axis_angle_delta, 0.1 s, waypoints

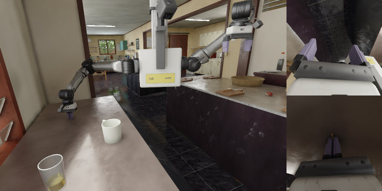R 174 -665 12, 0 0 -100, 19 -98 0, 2. L 353 358 444, 0 0 -100, 0 -100 0, 94. Base. Camera 1119 -77 445, -96 -5 -29, -4 100 -4

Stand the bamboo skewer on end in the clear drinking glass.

right position: 0.0 0.0 0.0; rotation: 0.52 0.85 0.09 0.4; gripper: 0.0
base: 0.0 0.0 0.0
